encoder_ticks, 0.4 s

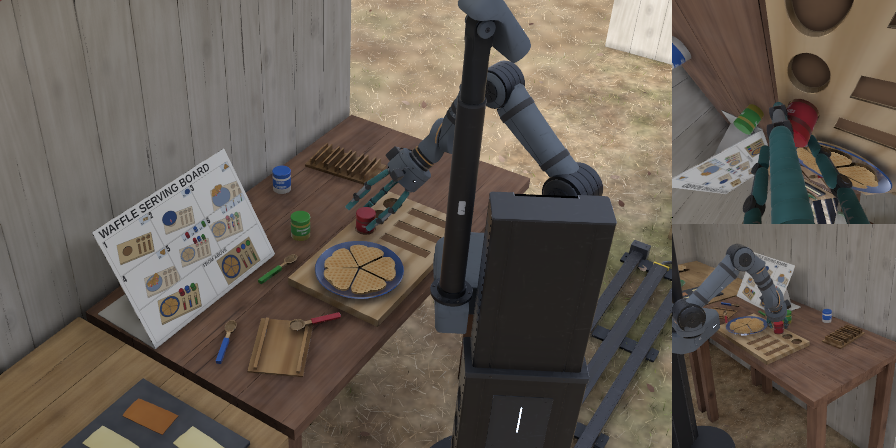R joints 40 -89 44 110 84 41 -62, 363 373 74, -18 68 -71, 17 -69 -70, 70. Torso joints 739. Base. Camera -1511 322 1468, 79 5 -61, 7 -100 0
2504,1033,2552,3295,3003,2519,1343,70,739,0,0,2048

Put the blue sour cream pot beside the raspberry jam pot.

2509,1045,2526,3314,2974,2527,1354,72,739,0,0,2048
